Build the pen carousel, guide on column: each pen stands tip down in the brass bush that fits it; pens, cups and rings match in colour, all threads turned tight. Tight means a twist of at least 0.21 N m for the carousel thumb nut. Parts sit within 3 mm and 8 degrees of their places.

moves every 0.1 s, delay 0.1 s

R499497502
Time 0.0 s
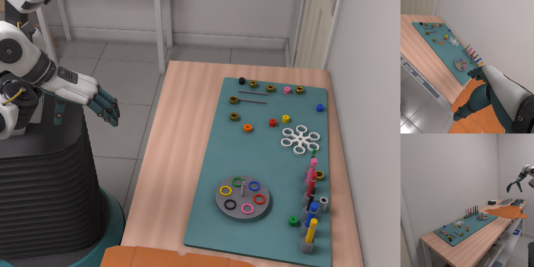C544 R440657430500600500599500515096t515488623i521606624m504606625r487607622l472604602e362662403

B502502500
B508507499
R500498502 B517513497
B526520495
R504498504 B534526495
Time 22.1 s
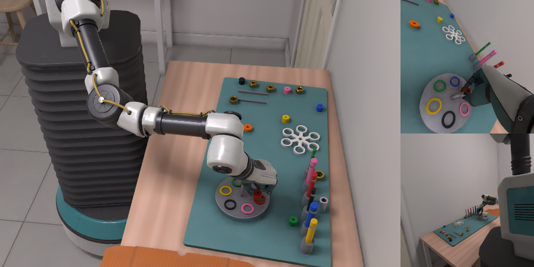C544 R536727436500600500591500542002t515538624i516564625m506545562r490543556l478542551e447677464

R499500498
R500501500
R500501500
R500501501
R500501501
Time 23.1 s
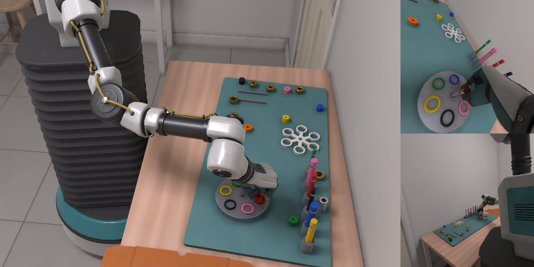C544 R537729435500600500591500542001t515538624i516563625m506545562r490543556l478542551e449678465

hold
hold
hold
hold
R499499501
R500499502
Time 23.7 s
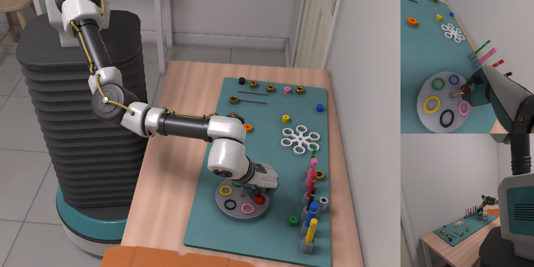C544 R537729435500600500591500542001t515538624i516563625m506545562r490543556l478542551e449678465

R499499503
R498499503
R497499502t502513496
R497499501
R497499500
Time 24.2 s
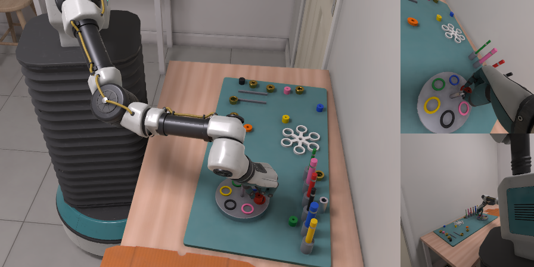C544 R537729435500600500591500542001t515538624i516564625m506545562r490543556l478542551e449678465

R497499500
R498500499
R499500499
R501500500
hold
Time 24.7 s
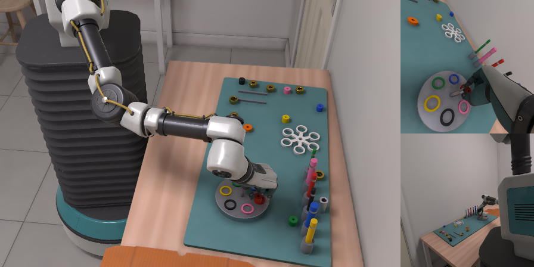C544 R537729435500600500591500542001t516538624i516564625m506545562r490543556l478542551e449677465

R500500503
hold
hold
R498500502
R498501502
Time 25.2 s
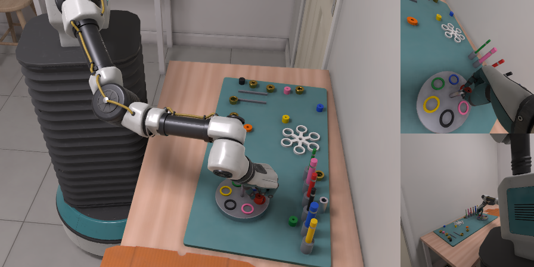C544 R537729435500600500591500542001t516538624i516564625m506545562r490543556l478542551e449678465

hold
hold
Rt502508498i501492498
R498500501t500502500i500498500
R498499501t500498500i500501500
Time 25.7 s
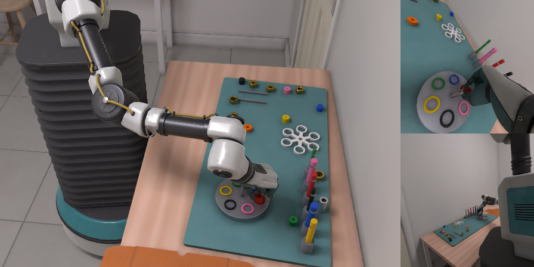C544 R537729435500600500591500542001t516538624i515564625m506545562r490543556l478542551e449678465

R498496501t500496500i500503500
R499486502t500490500i500507500m500500501r500499501l500500501
R500476506t500482500i500513500m500499505r500498503l500498504
R503466518501499500500t500486500i500507500m500498507r500497504l500499503
R507462532501498500500i500502500m500498508r500499506l501498505
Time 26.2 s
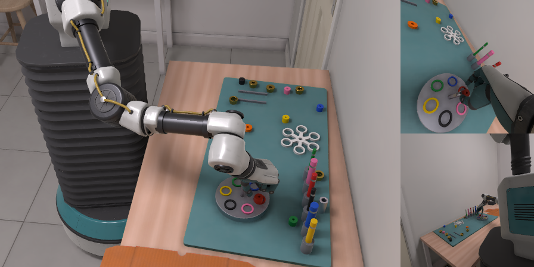C544 R538722437500600501590500543022t516522624i515576625m506544567r490541559l478540554e447675463

R511466544502497501500m500500506l500500503
R514474552502496501500m500501504r500500502l500500503
R516482556503495501500t500499500r500500502
R516486557503495501500r500500502l501500502
R516489558503495501500m500500501r500500502
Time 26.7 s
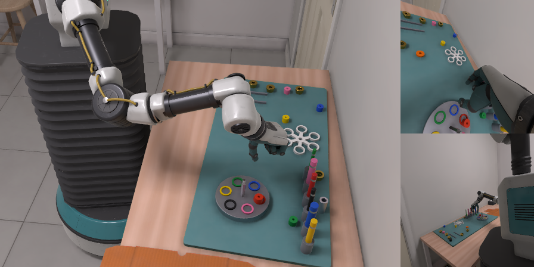C544 R545711461498600504587500549024t515520624i515574625m506544574r490541564l478540558e451680467

R516491558503495501500r500500502
R516494558502495502500l500499501
R516495558502495502500
R516496558502495502500
R516497558503496501500
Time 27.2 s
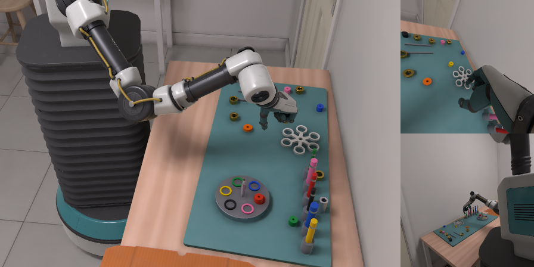C544 R554709488495600508583500556024t515519624i515574625m506544574r490540566l478539560e465689484

R516498558503496501500
R516499557502495501500
R516500558502495502500
R516501558502495502500
R516503558502495502500
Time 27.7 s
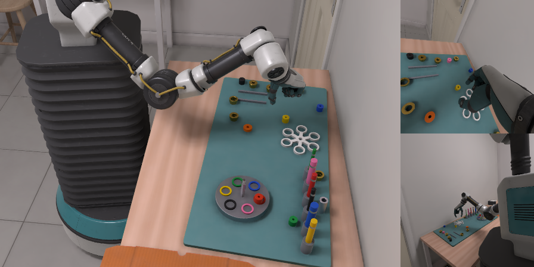C544 R562709516491599511579500562024t515519624i515574625m506544574r490540566l478539560e478693506

R516505557502495501500
R516508557502496501500
R516510556502496501500
R515515555502496501500
R514520552501496501500
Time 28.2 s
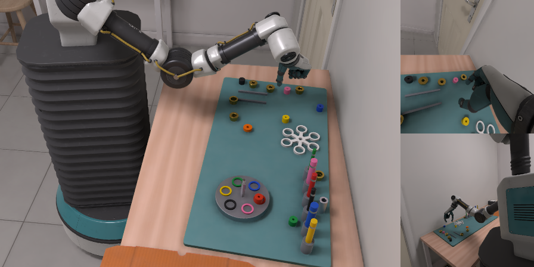C544 R571714542487598514574500568024t515519624i515574625m506544574r490540566l478539560e486690528

R511526542501496501500
R508527530
R504525516501499500500
R501519508
R499510502
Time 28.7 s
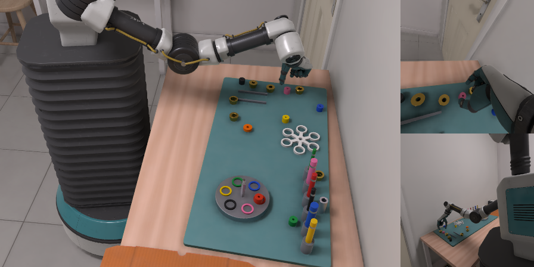C544 R575727556485598515571500570024t515519624i515574625m506544574r490540566l478539560e488688536

hold
hold
R499498501
hold
R498502498t500504500i500495500
R497509494
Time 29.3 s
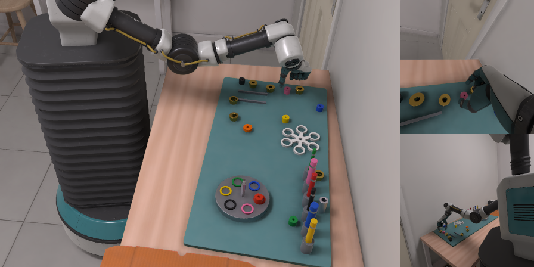C544 R575728556486598515571500570023t516520624i515573625m506544574r490540566l478539560e487688536

R497514492t500504500i500495500
R498513495t499504500i499495500
R499509499i499495500
R498505501t500503500i500495500
Rt500504500i500501500
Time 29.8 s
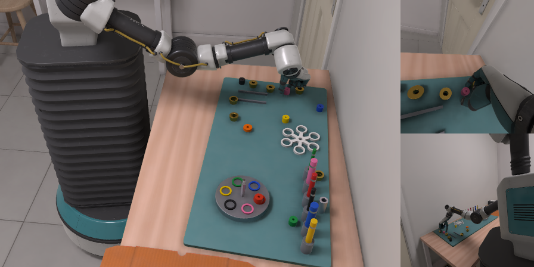C544 R574734553485598515571500570013t515526624i515565626m507544574r490540566l478539560e487689535

R499499501t500504500i500502500
Rt500504500
Rt500504500
Rt500504500
Rt500504500
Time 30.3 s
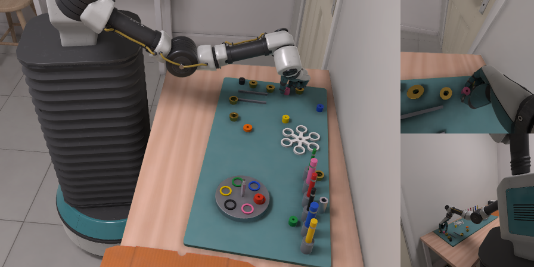C544 R574735553486598515571500570008t515532624i515567626m507544574r490540566l478539560e487689535

Rt500504500
Rt500504500
Rt500502499i501495499
Rt500505498i501490498m500500497r500500497l501500497
Rt500504498i501492498
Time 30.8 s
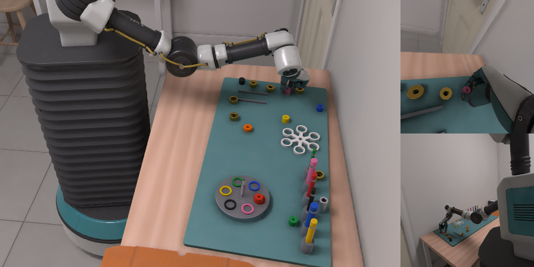C544 R574735553486598515571500570005t515534624i515566625m507544574r490540565l479539559e487689535

Rt501506498m500500497r500500497
Rt501507498m500500497r500500497l501500497
Rm500500497
Rm500500497r500500497l500500498
hold
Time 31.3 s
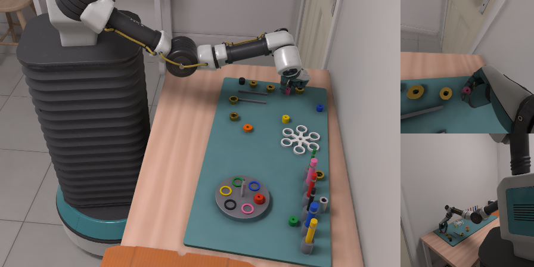C544 R574735553486598515571500570005t515534624i515565625m507544568r490540560l479539554e487689535

Rm500500497r500501498l500501499
R498491501
R498480500
R497465496m500500499r500501499l500501499
R495453490499501500500
R492447482500502500500
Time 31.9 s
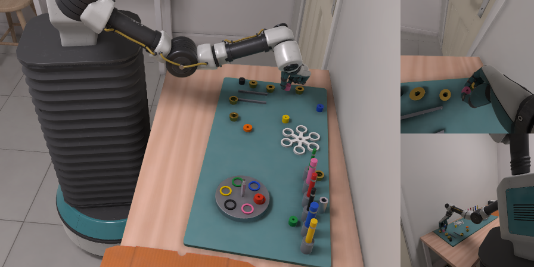C544 R574726552486598515571500570005t515534624i515565625m507544565r490541558l479541553e487689534

R489448473500503500500i500493498r499501499
R486454463500504500500t502508498i501492498m500501499l500501499
R483461456500505501500t502510497i501491498m500501498r500501498
R481469452500506501500t502511497i502489498
R481475449500506501500t501512496i502488497l500500499
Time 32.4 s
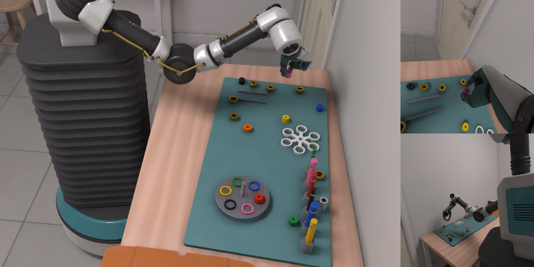C544 R567703534487598516576500564003t516536624i515564625m507545563r490543557l478542552e485690520

R480480447500506500500t501512496i502488496
R480484445500506500500i502487496
R479487445500507500500t500508498i500492498
R479490444500507501500t500504499i500496499
R479493444500507500500m500500501r500500501l501500501
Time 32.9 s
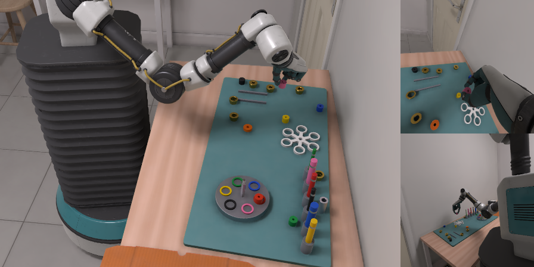C544 R558697510489598517582500557003t516536624i515564625m507545563r490543556l478542551e476689495

R479495444500506500500
R479497444500506500500
R479498443500507500500
R479500444500507500500
R479502443500507500500
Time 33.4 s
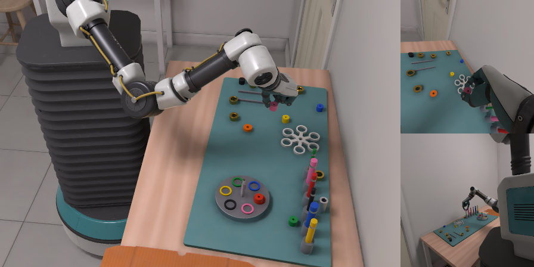C544 R548696483490598518588500547004t516536624i515564625m507545564r490543557l479542552e459680472

R479503444500507500500
R480505445500507500500m500499501r500499501l500499501
R480508445500507500500
R479511444500506500500
R480515447500506500500
